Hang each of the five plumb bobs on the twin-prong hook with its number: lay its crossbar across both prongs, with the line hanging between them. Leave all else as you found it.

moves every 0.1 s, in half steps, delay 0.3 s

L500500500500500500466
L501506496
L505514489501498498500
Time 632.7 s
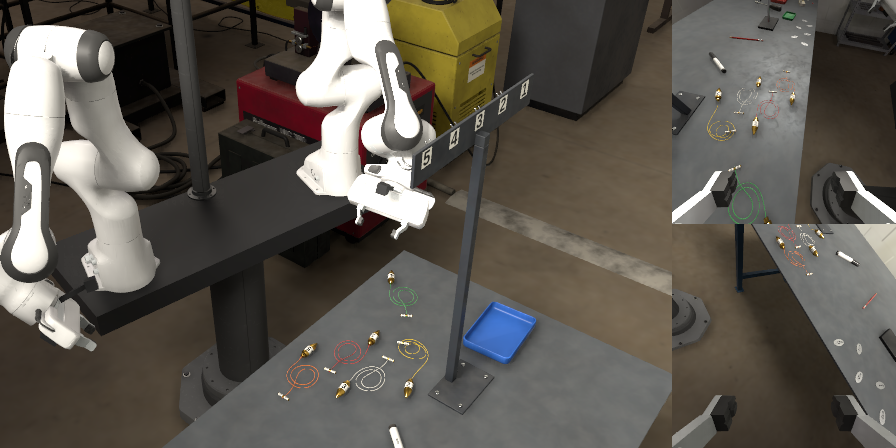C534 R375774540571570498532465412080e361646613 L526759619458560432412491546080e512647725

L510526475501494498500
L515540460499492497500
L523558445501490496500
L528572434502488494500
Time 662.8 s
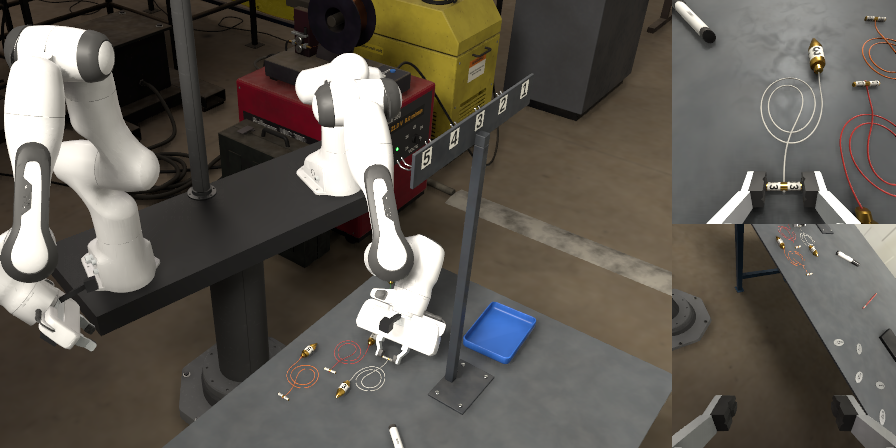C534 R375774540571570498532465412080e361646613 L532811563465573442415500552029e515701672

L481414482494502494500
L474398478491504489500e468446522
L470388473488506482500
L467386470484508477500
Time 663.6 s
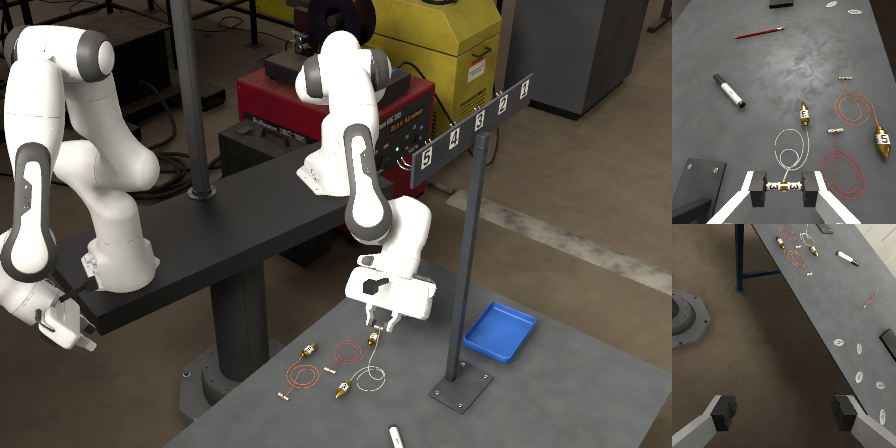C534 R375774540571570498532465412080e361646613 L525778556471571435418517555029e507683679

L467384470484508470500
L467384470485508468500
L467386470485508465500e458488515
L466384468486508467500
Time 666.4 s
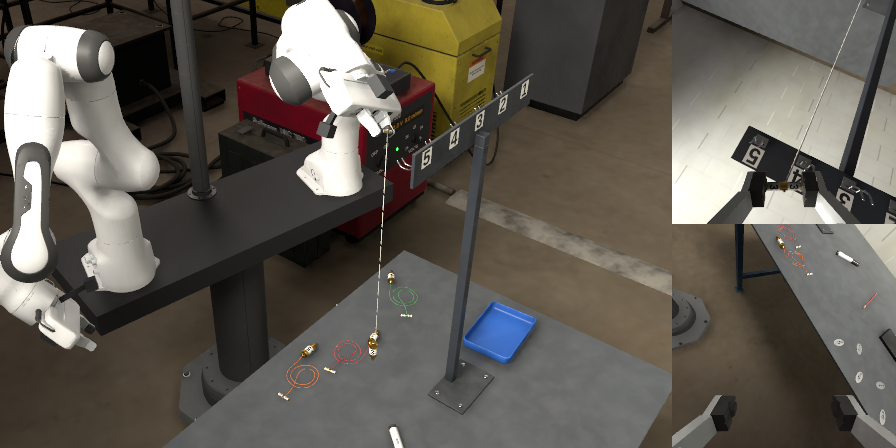C534 R375774540571570498532465412080e361646613 L525654545550556434554540574029e490671689

L561500546522502481500
L554500541518500488500
L540500530513500492500
L524500518506500494500
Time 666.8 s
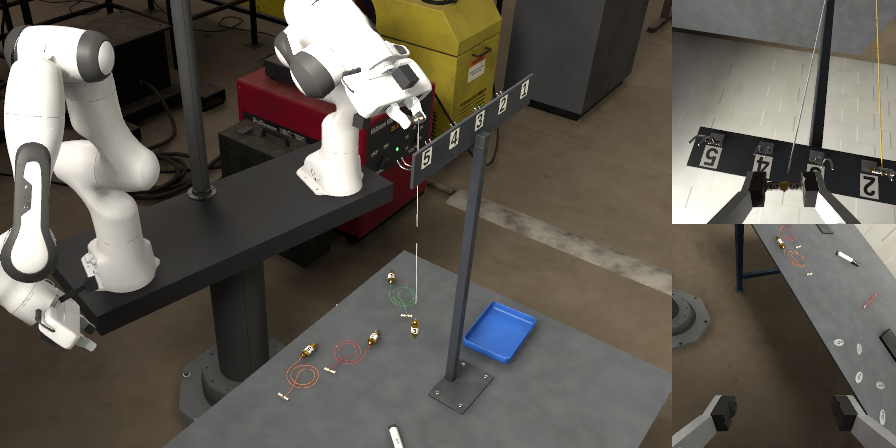C534 R375774540571570498532465412080e361646613 L539654556559557443561514578029e489664696

L510500507
hold
L500500500503500499500
hold
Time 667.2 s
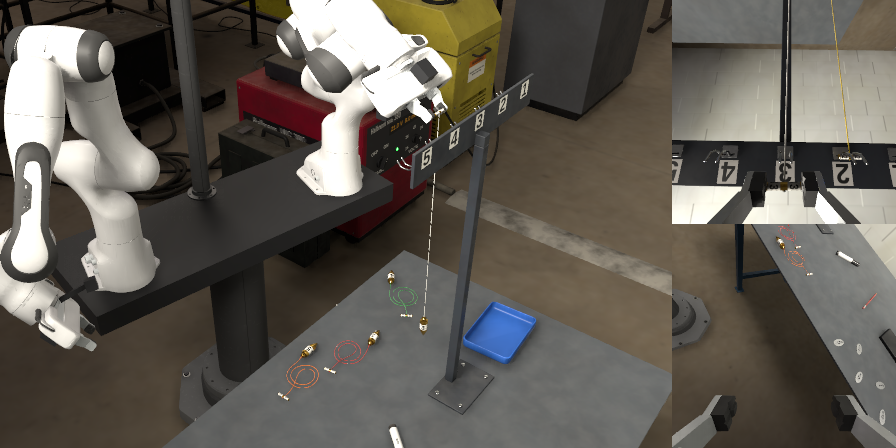C534 R375774540571570498532465412080e361646613 L549655563563558449563501578029e491661700

L498500499500500500500
hold
hold
L504498498
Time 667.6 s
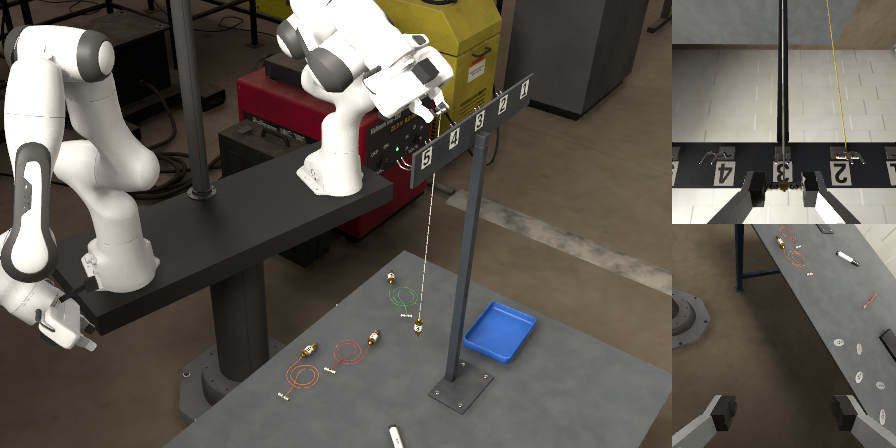C534 R375774540571570498532465412080e361646613 L549655563563559449563500578029e491661700

L506498494
L508500491
L510500490
L512500489
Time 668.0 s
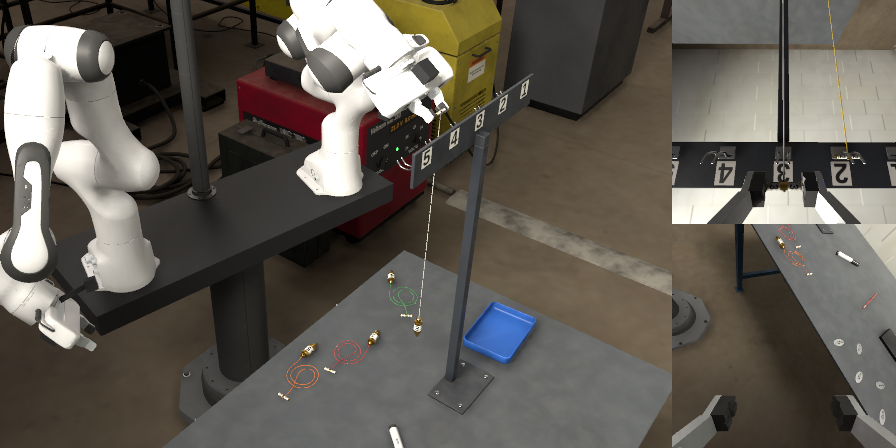C534 R375774540571570498532465412080e361646613 L549654563563558449563500578029e491661700

L515500488
L512500489498502499500
L512502489
L514504490
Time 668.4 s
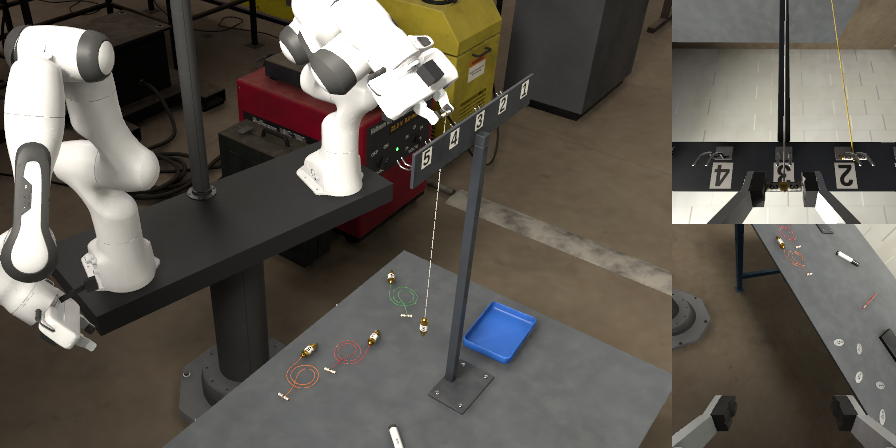C534 R375774540571570498532465412080e361646613 L551654561563559449562500578029e493663697

L513508487
L512510489
L511512491
L513512492
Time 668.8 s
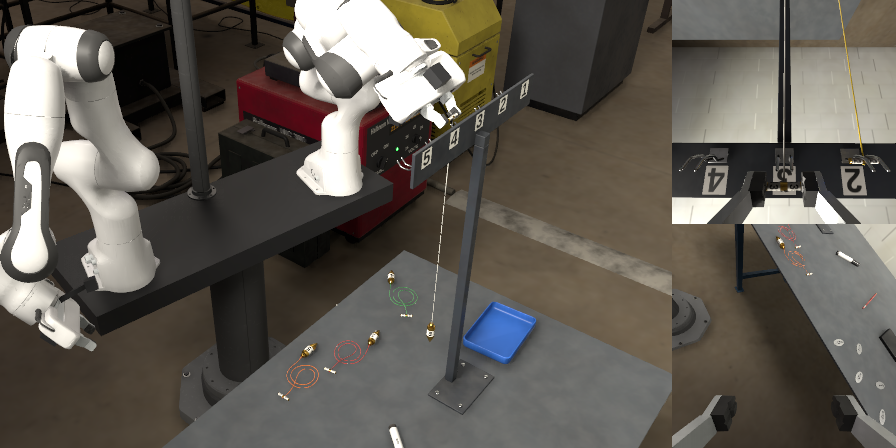C534 R375774540571570498532465412080e361646613 L554655558563558449563500578029e495665694

L507510493
L502506497
L500504500
hold
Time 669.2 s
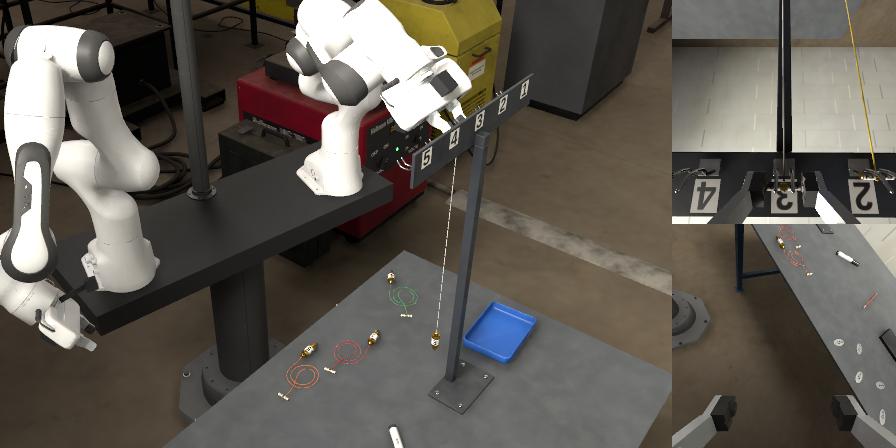C534 R375774540571570498532465412080e361646613 L557657556563558449563500578029e496667692

hold
hold
L500500500500500500517
hold
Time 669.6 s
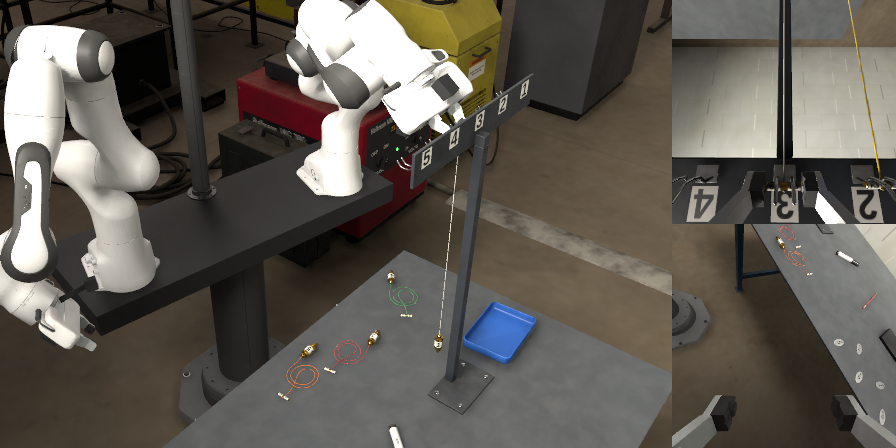C534 R375774540571570498532465412080e361646613 L558659556563558448563500578029e496667691

hold
hold
hold
hold
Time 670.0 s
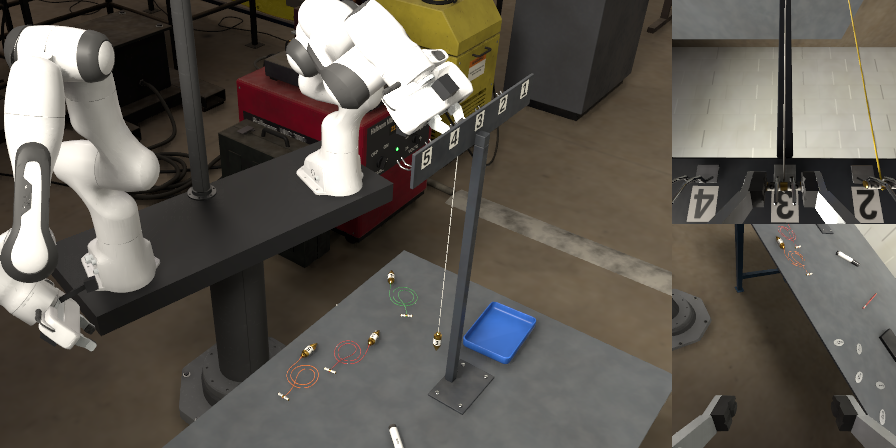C534 R375774540571570498532465412080e361646613 L557659556563558448563500578029e496667691

hold
hold
hold
hold
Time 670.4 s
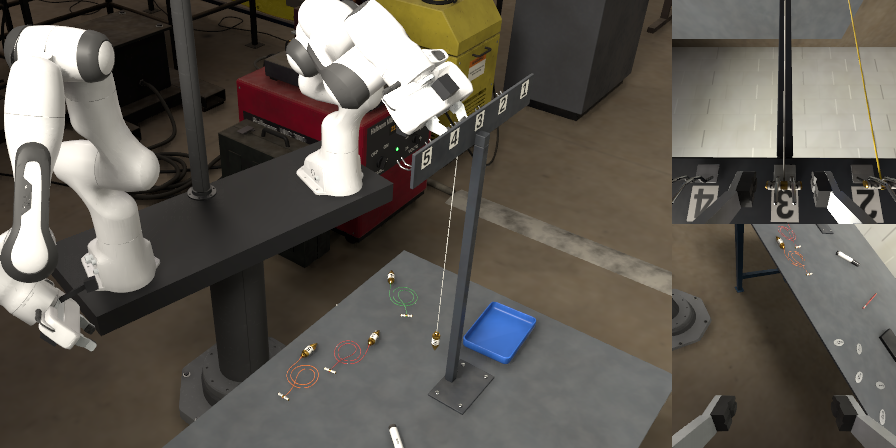C534 R375774540571570498532465412080e361646613 L557659556563558448563500578046e496667691

L495500504
L488502511
L476504518499500502500
L467510524498500503500
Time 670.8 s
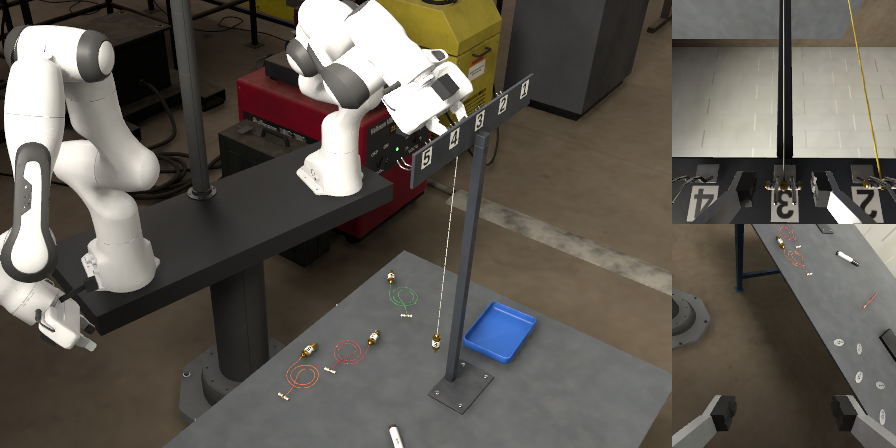C534 R375774540571570498532465412080e361646613 L557659556563558448563500578046e496667691

L459528525494502508500
L454546522487504515500e472468549
L457570514480506525500e481472545
L458586505476506535500
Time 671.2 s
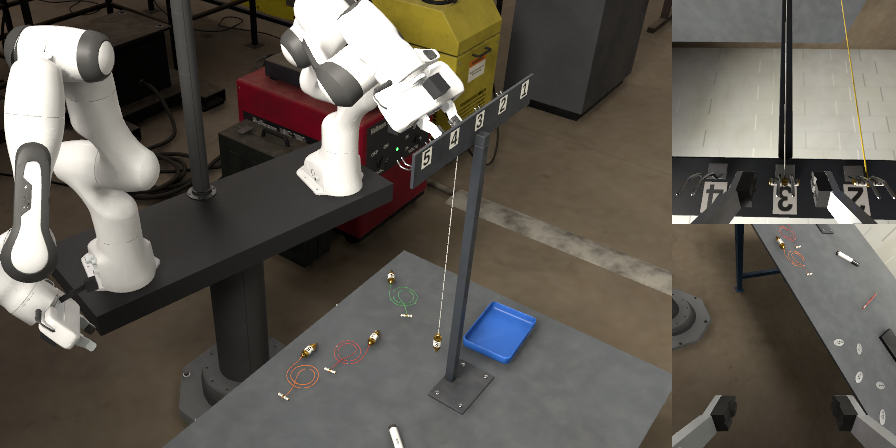C534 R375774540571570498532465412080e361646613 L553660559562558448563502577046e492663697

L462598499475504541500
L462604496476504546500
L463608494478500550500
L465604495480496554500
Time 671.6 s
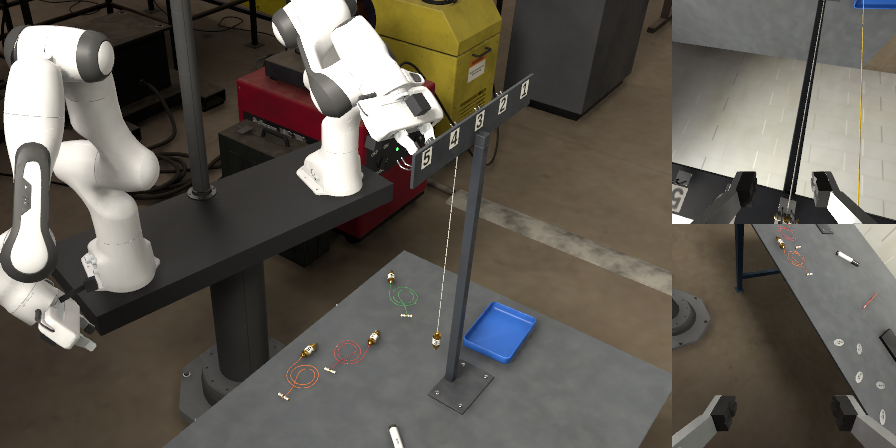C534 R375774540571570498532465412080e361646613 L543675563549560437564525573046e489657707

L461606493485494555500
L465604495490492554500
L465604495493490553500
L465602495495488554500
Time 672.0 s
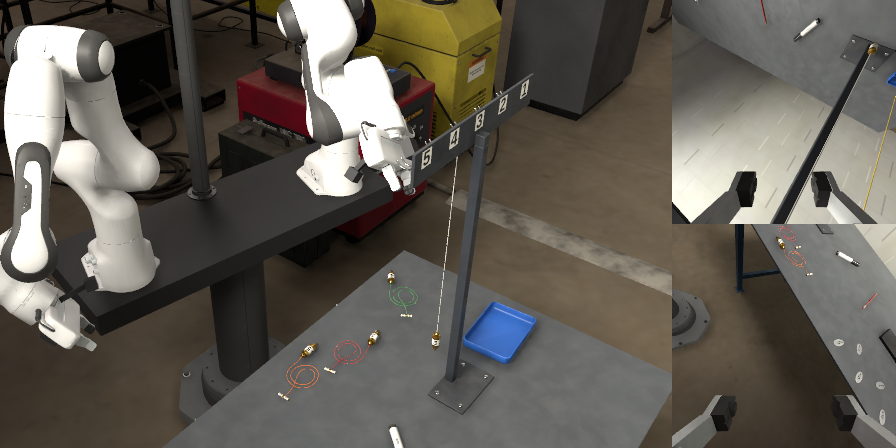C534 R375774540571570498532465412080e361646613 L534698561526562425547560565046e493655707

L465606495501486556500
L463606494505484554500e527530460
L460606495506484552500e522534460
L460606495507484553500
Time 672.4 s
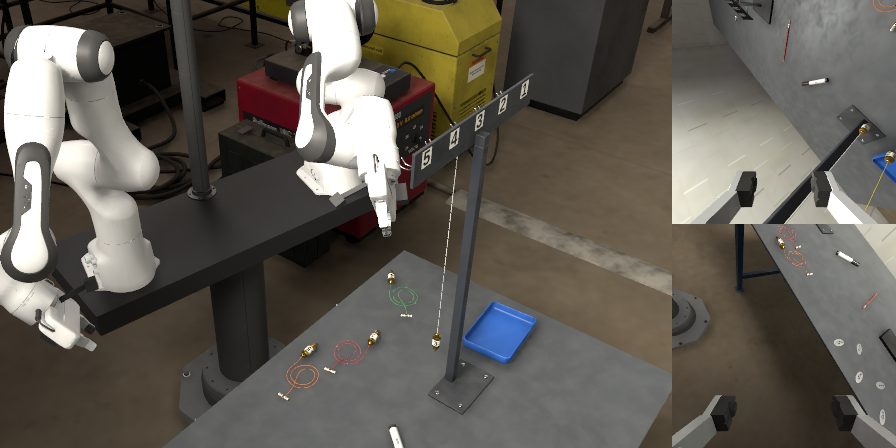C534 R375774540571570498532465412080e361646613 L526721561506562422512577562046e501659701

L467606495512480554500
L466606496513480552500
L463608497514482551500
L467606495517480550500
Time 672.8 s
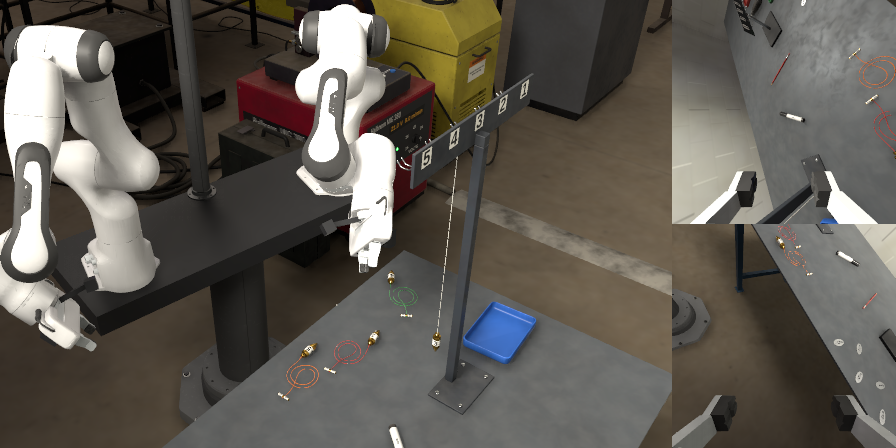C534 R375774540571570498532465412080e361646613 L518745559490563423472572563046e508666692

L467606495520480550500
L465606495519480547500
L471604497520480542500
L471598497519482537500
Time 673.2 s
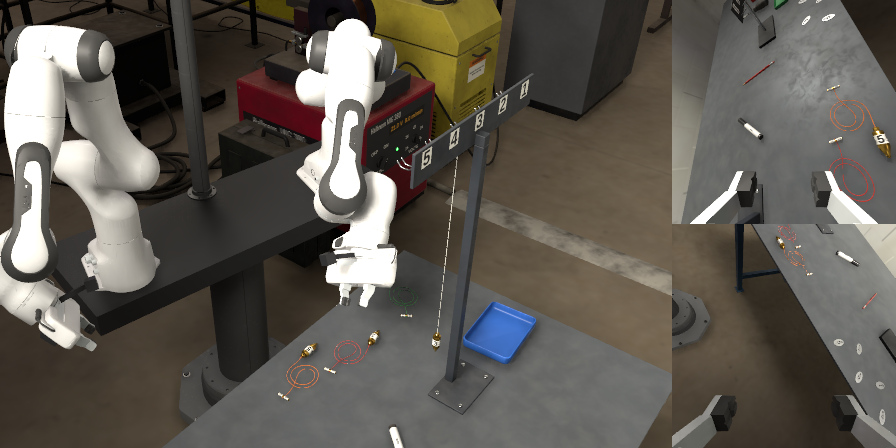C534 R375774540571570498532465412080e361646613 L511766558478565427440550563046e511677683

L473582496514486529500
L478566497511490519500
L487542498507494512500
L493526500
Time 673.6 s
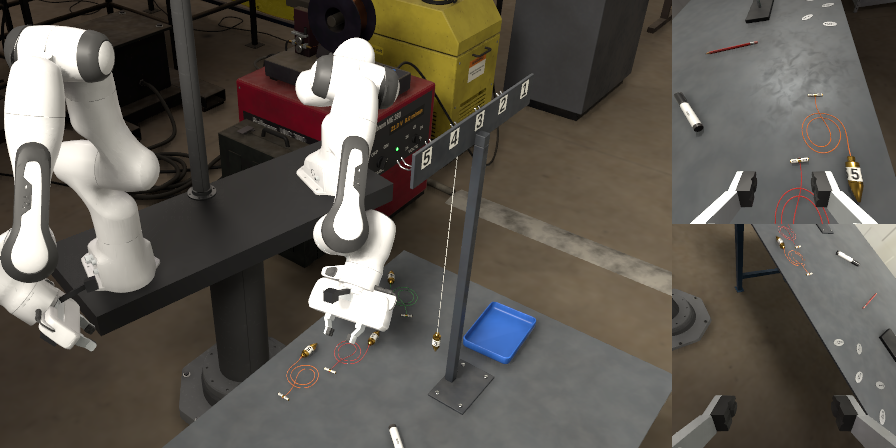C534 R375774540571570498532465412080e361646613 L503792557465566433417512555046e513691675

hold
L500504500
L500498500500500500500
L500500500
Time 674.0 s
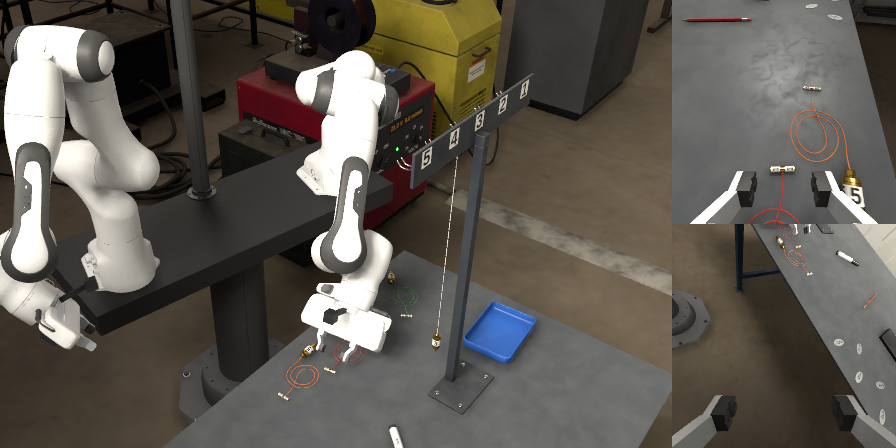C534 R375774540571570498532465412080e361646613 L500802556462566435414500550046e513699672

hold
L500502500
L498506499
L499512494
L497522491500498500500
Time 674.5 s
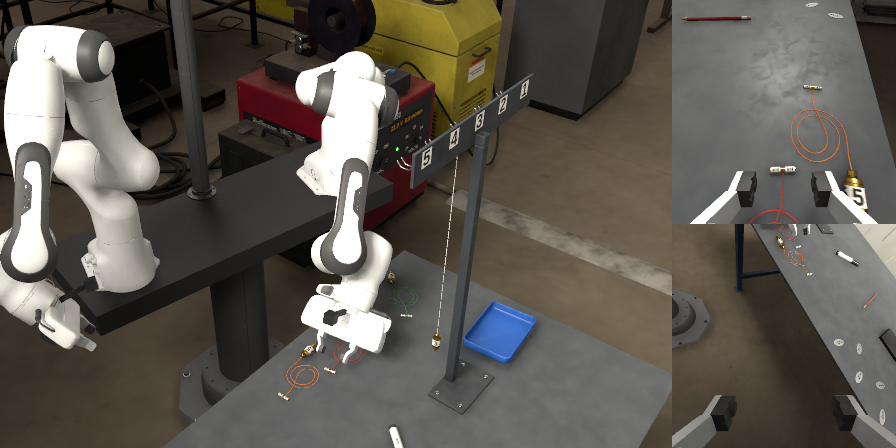C534 R375774540571570498532465412080e361646613 L499803556462566435414500551046e513699672

L495528489
L494528491500498500500
L497524493498498499500
L498516496498498499500
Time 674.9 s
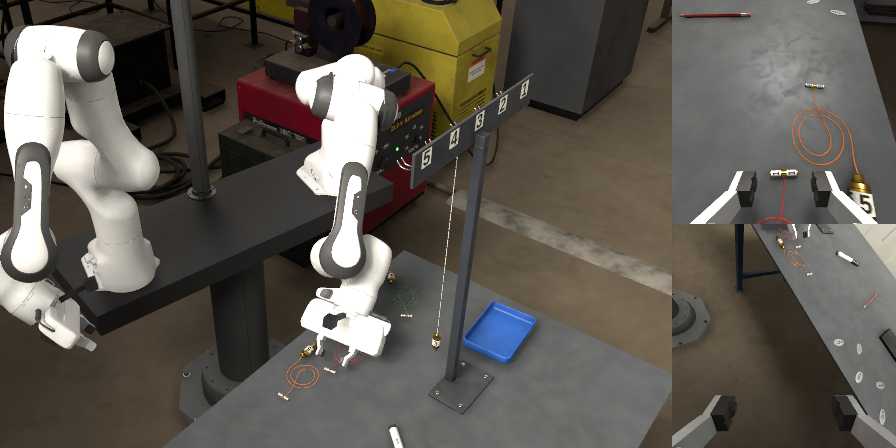C534 R375774540571570498532465412080e361646613 L499805555462566435413500550046e513702671

L498508499
hold
L502504501
L502502501500500500460
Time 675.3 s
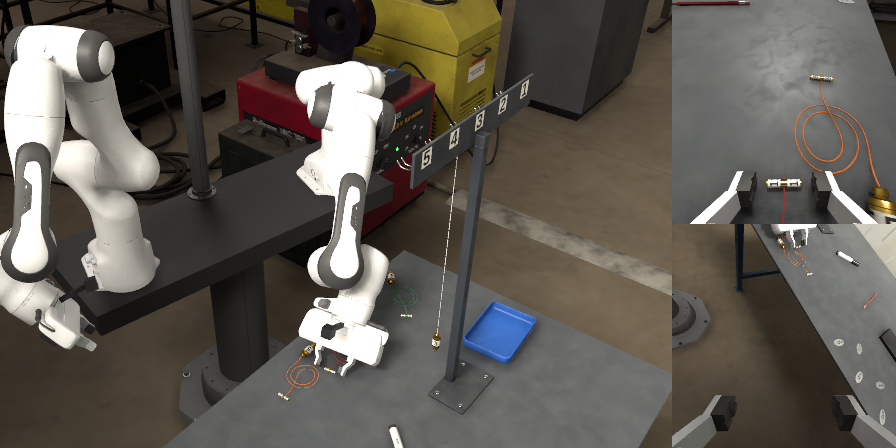C534 R375774540571570498532465412080e361646613 L498811554463566434413500549046e512707669

L500500500500498500460
L498502499500500500460
hold
L502500501500500500460
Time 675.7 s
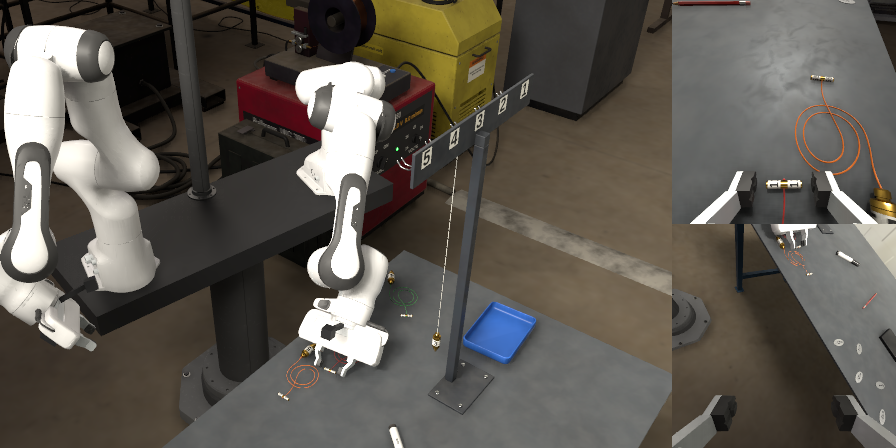C534 R375774540571570498532465412080e361646613 L498811554463566434413500549046e512708669

L500502500500498500490
L500500500500498500490
L500500500500500500490
hold
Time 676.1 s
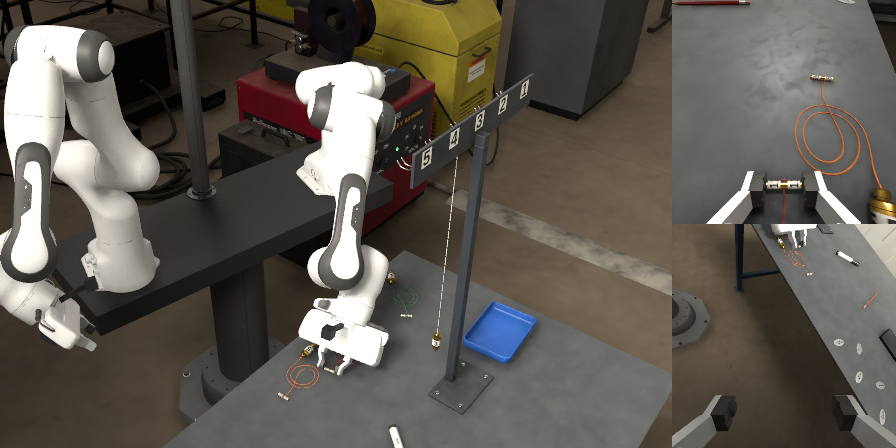C534 R375774540571570498532465412080e361646613 L498811554463566434413500549029e512708669

hold
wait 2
L500492500
L500482500
L505460503e496464509
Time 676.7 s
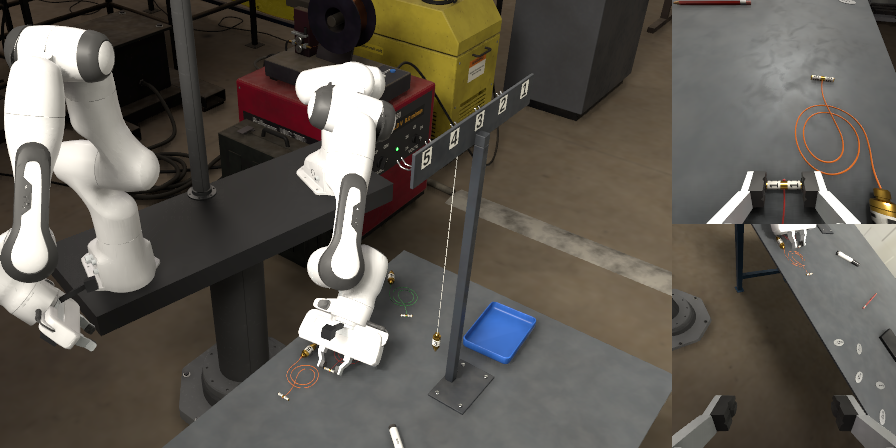C534 R375774540571570498532465412080e361646613 L498811554463566434412500548029e512708669

L510438510
L517412518
L522396525
L526386530
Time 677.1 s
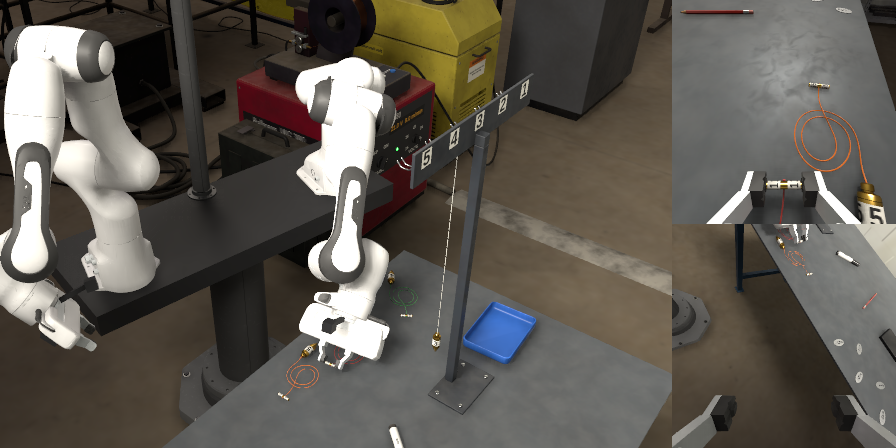C534 R375774540571570498532465412080e361646613 L499805554464565434412500548029e512704670

L529384532
L531382533
L531380533
L530382535
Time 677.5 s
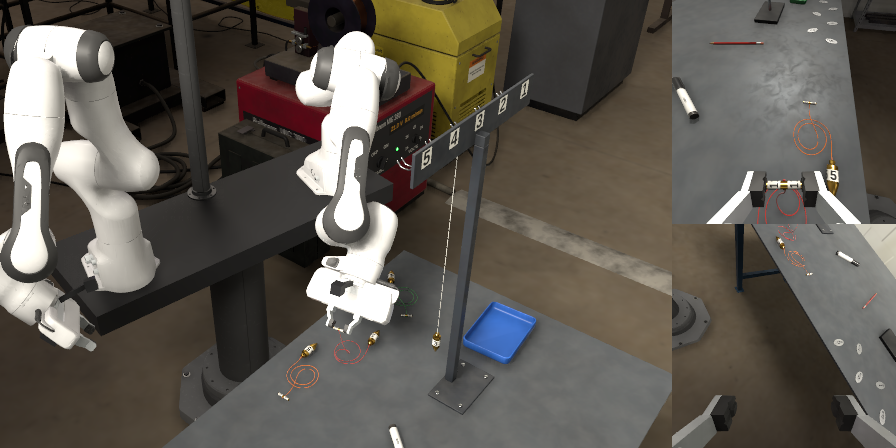C534 R375774540571570498532465412080e361646613 L504782560464565433412500548029e514684678

L531382533
L531382533
L532380534
L532380534497502493500
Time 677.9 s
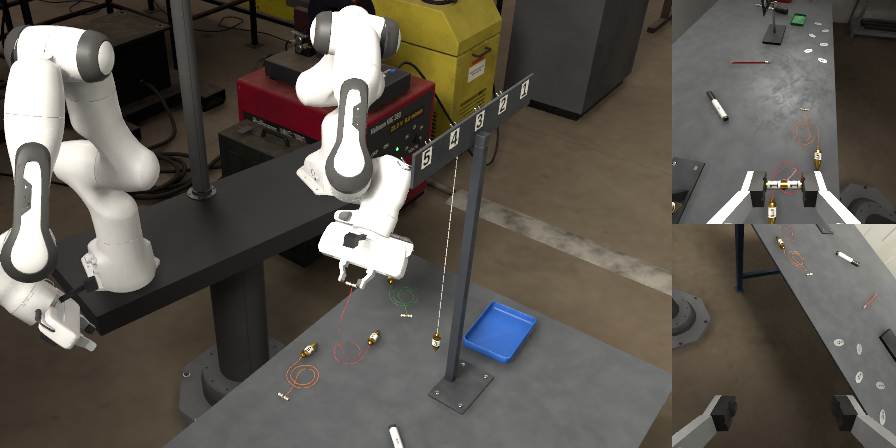C534 R375774540571570498532465412080e361646613 L511755568464565434412500548029e513666693

L531382533493504488500
L528382533491506482500
L531382533489508473500
L526386532486512464500
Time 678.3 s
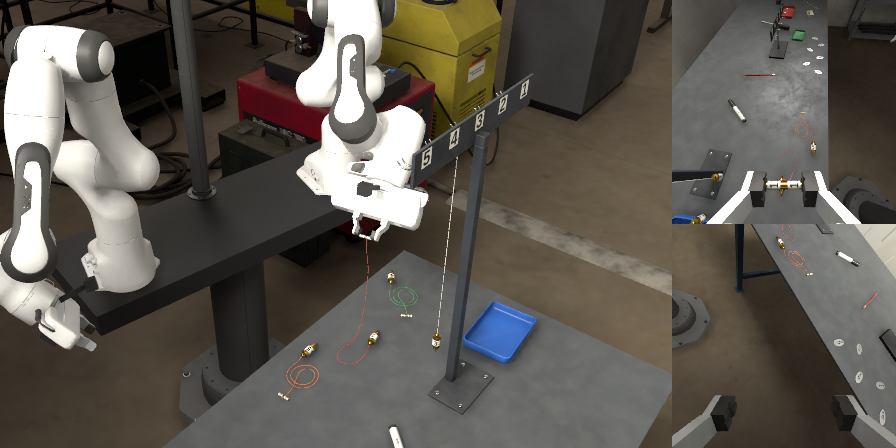C534 R375774540571570498532465412080e361646613 L518729575465565433413504549029e511653709

L523396527485512458500
L517408518484512456500
L509420511487512455500
L503434507491514453500
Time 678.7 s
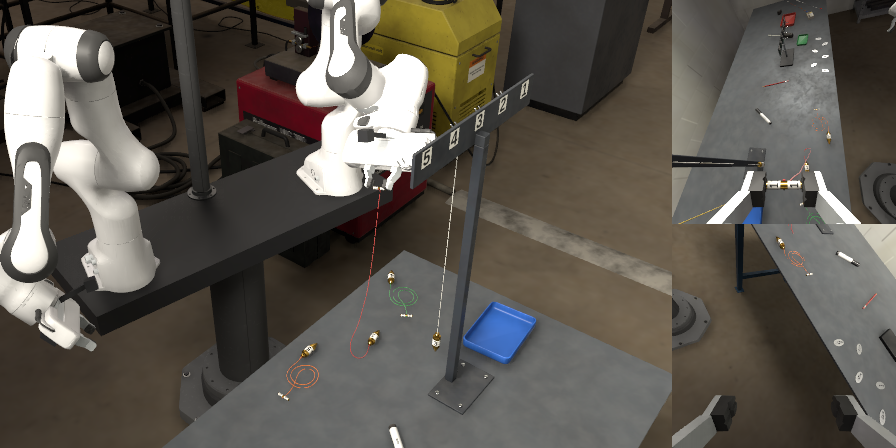C534 R375774540571570498532465412080e361646613 L524703583475565429421529554029e509646725

L501440503494512452500
L500444500495512453500
L500444500496514452500
L505442503499514451500
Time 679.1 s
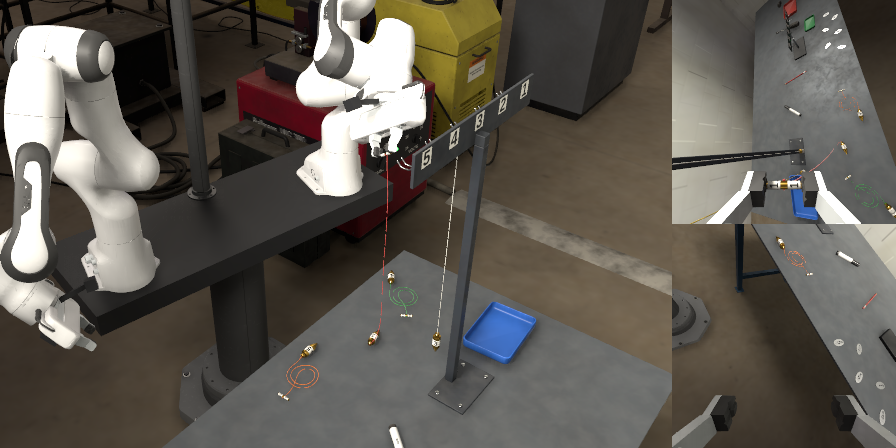C534 R375774540571570498532465412080e361646613 L526686585492565425443559558029e506644734

L513442506503512453500
L533444515504512455500
L553442526507512454500
L566440535511512455500
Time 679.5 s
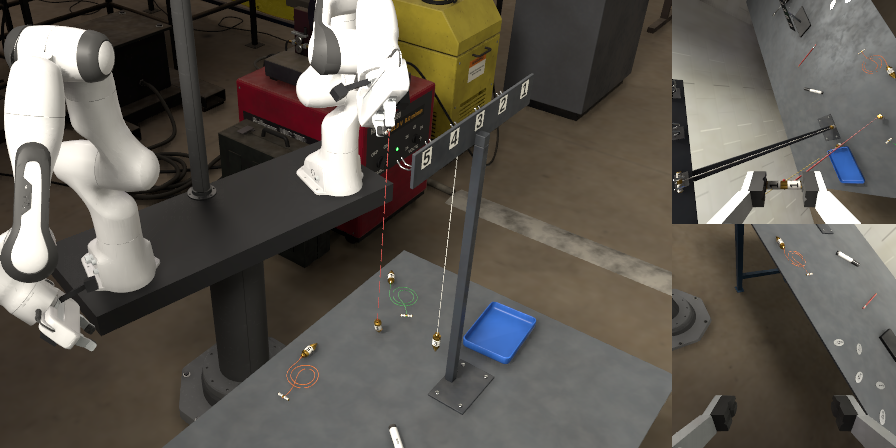C534 R375774540571570498532465412080e361646613 L527673586508565424475575561029e505644737

L570444535514512454500
L570456528516510455500
L566468520518510456500
L559482509519510457500
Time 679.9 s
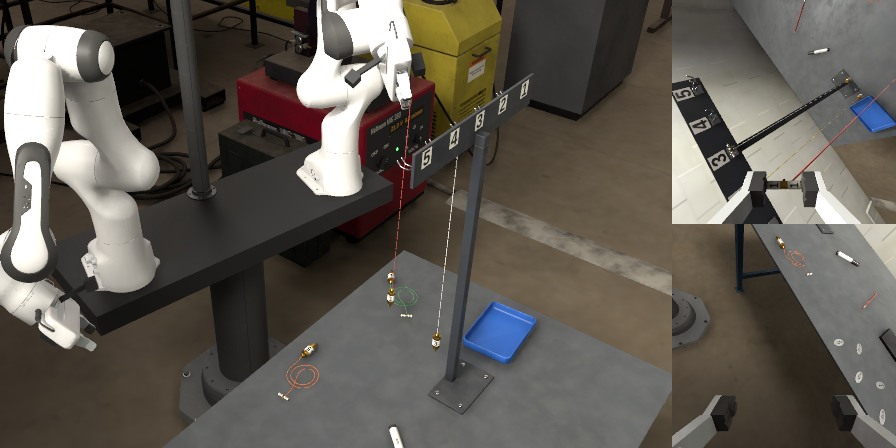C534 R375774540571570498532465412080e361646613 L539660592524564427510573568029e504643741

L555494504521510459500
L553500500525512459500
L555502501529512461500
L555500501529510464500
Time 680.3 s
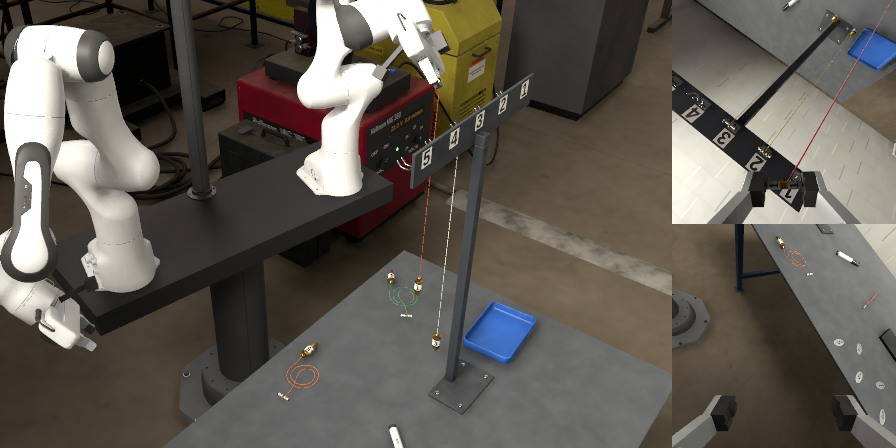C534 R375774540571570498532465412080e361646613 L553654596540563434538554575029e505643742

L553500500528510466500
L549500502525508471500
L547500503519506479500
L533500501513504487500
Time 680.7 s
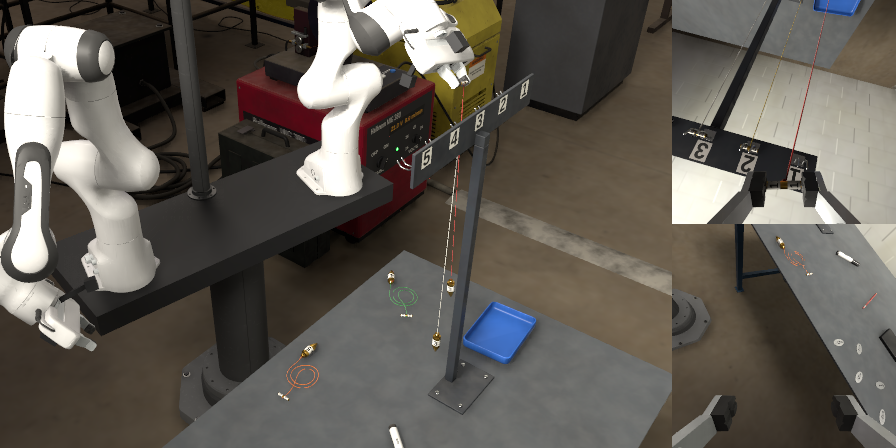C534 R375774540571570498532465412080e361646613 L565654596553564444557521579029e508644737

L520500499507502493500
L507498500502500497500
L502500501501500498500
hold
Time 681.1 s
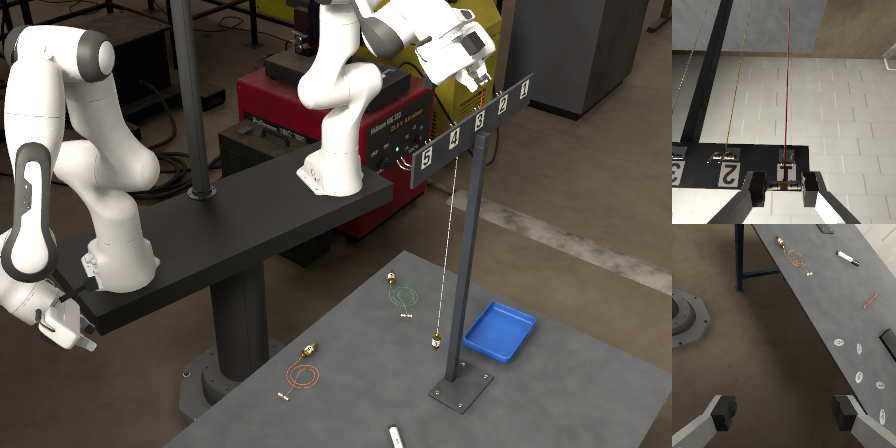C534 R375774540571570498532465412080e361646613 L574655596560563450563502578029e511645733

hold
hold
L502500497
L505500496
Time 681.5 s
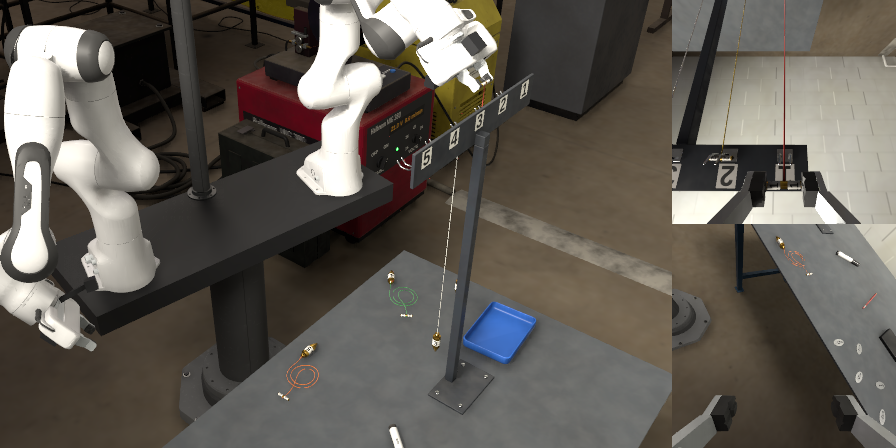C534 R375774540571570498532465412080e361646613 L575654596561563451563500578029e511645733

L510500492
L513498492
L516500491
L516500491
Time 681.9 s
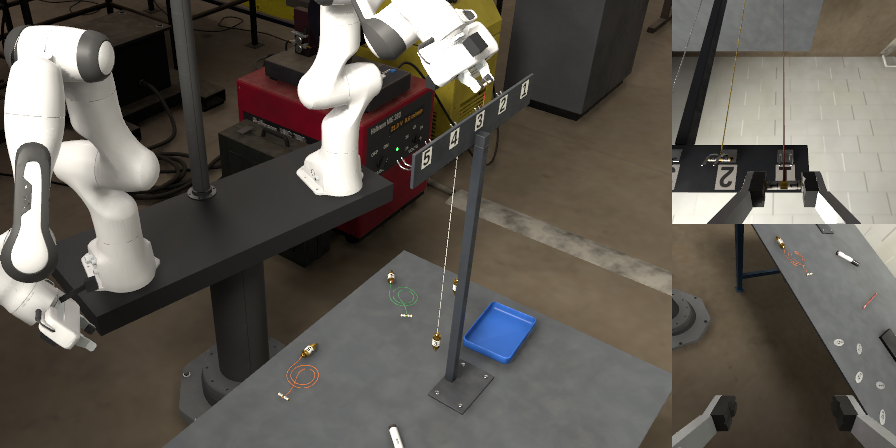C534 R375774540571570498532465412080e361646613 L576655595561563451563500578029e511645732

L515500488
L513500487
L513504487
L515506488
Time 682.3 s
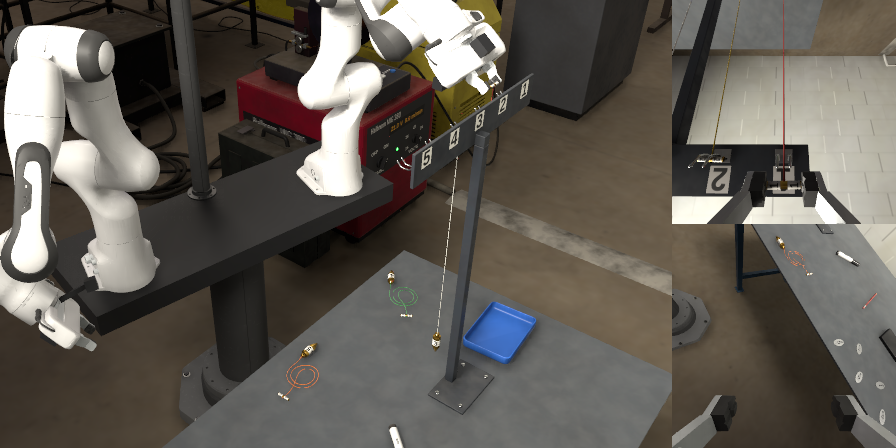C534 R375774540571570498532465412080e361646613 L579654593560563451563500578029e513646729

L515508488
L514512490
L511512491
L510510492
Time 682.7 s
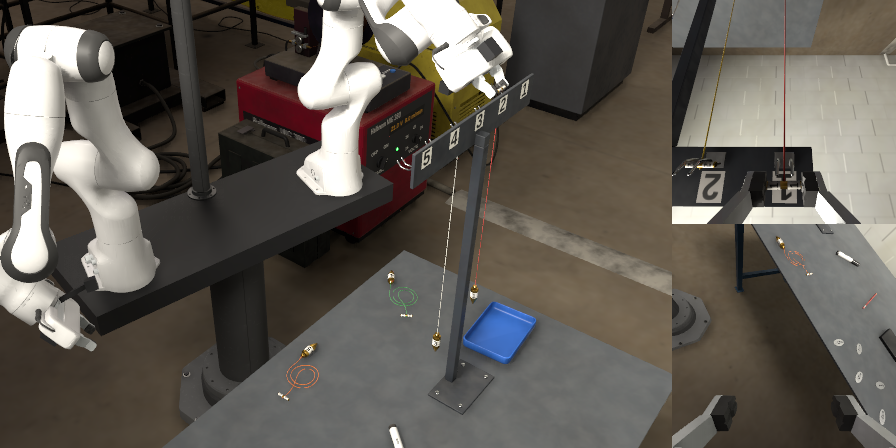C534 R375774540571570498532465412080e361646613 L582655590561563451563500578029e515647726

L506508494
L503506499
hold
hold
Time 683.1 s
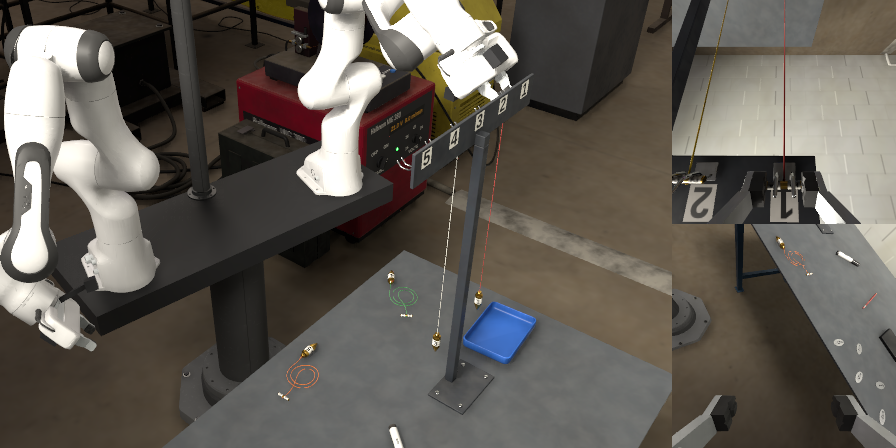C534 R375774540571570498532465412080e361646613 L585658588560563451563500578029e516648724

hold
L498500499500500500517
hold
hold
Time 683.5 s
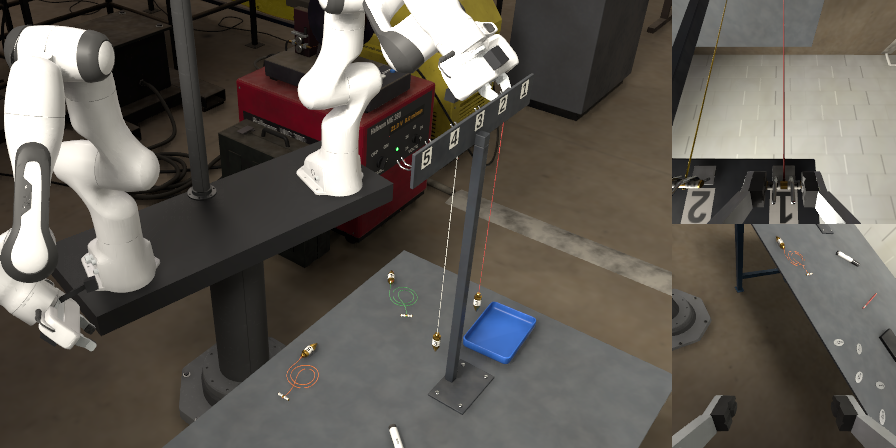C534 R375774540571570498532465412080e361646613 L585659588561563451563500578029e516648724

L500500500
hold
hold
hold
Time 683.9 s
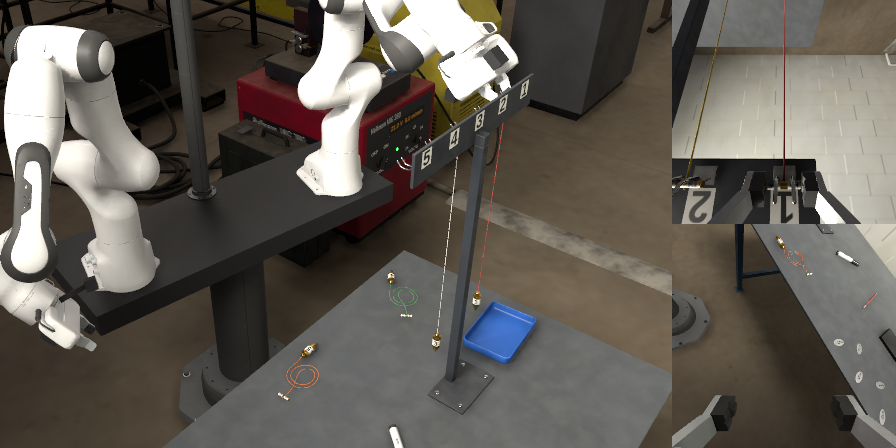C534 R375774540571570498532465412080e361646613 L585659588561563451563500578037e516648724

hold
hold
hold
hold
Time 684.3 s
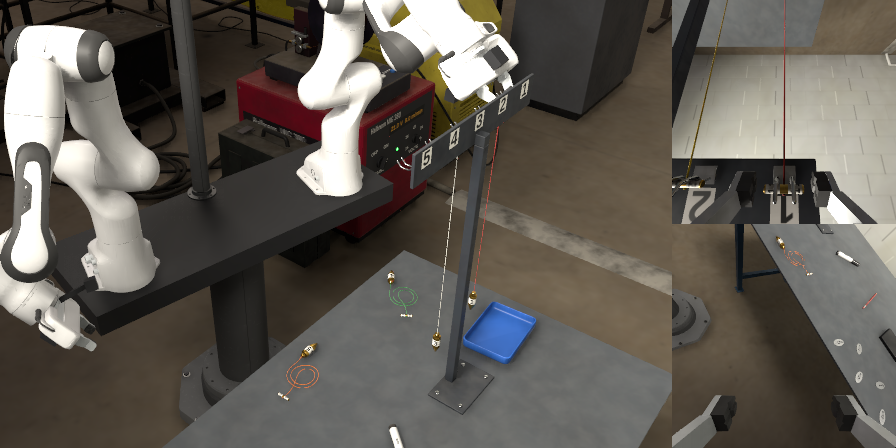C534 R375774540571570498532465412080e361646613 L585659588561563451563500578046e516648724

hold
hold
hold
hold
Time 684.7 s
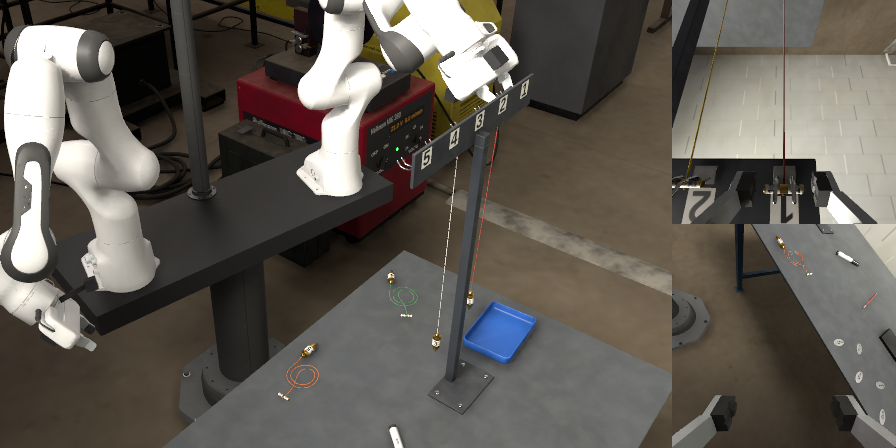C534 R375774540571570498532465412080e361646613 L585659588561563451563500578046e517648724

hold
hold
hold
hold
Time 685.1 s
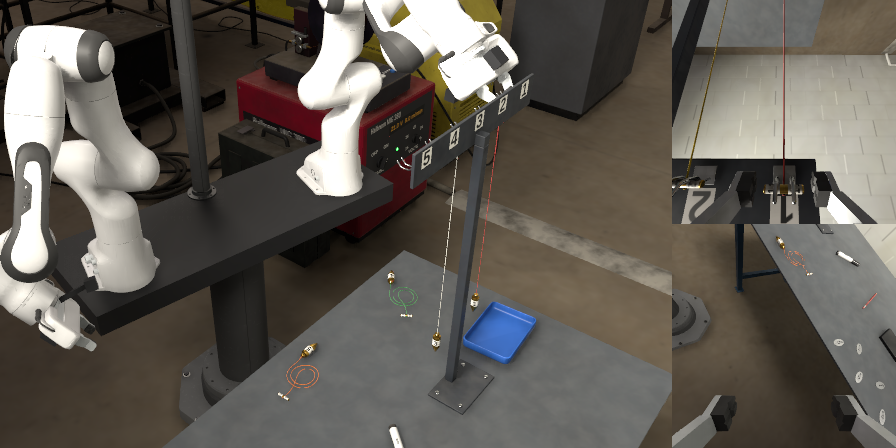C534 R375774540571570498532465412080e361646613 L585659588561563451563500578046e517648724

hold
hold
hold
hold
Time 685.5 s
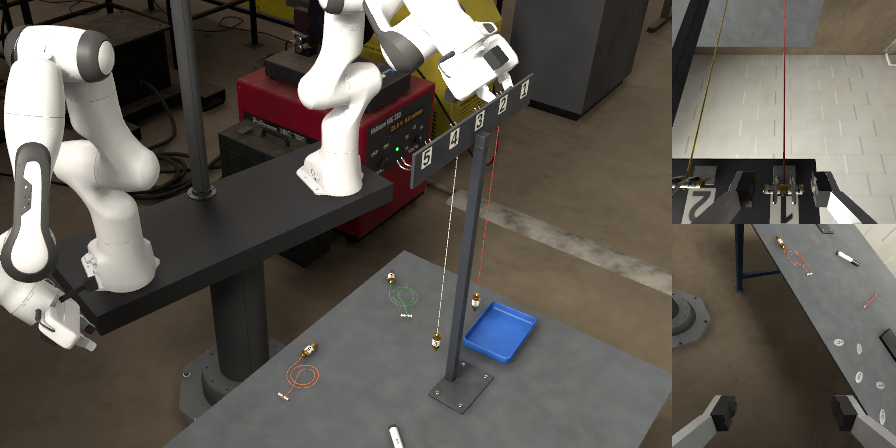C534 R375774540571570498532465412080e361646613 L585659588561563451563500578046e517648724

hold
hold
hold
hold
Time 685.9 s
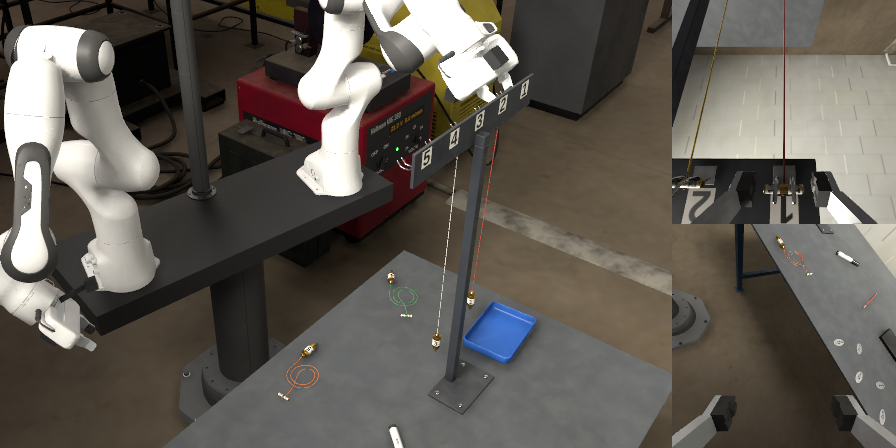C534 R375774540571570498532465412080e361646613 L585659588561563451563500578046e517648724

hold
hold
hold
hold
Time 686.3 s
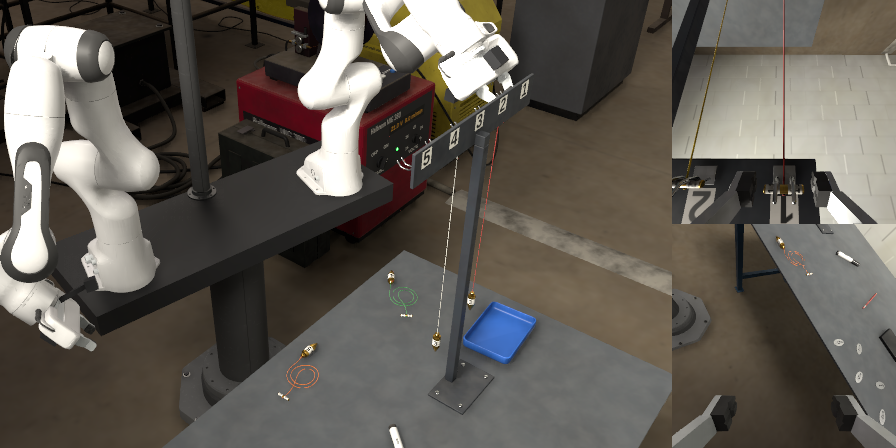C534 R375774540571570498532465412080e361646613 L585659588561563451563500578046e517648724

hold
hold
hold
R510504500500498500466 L495500504
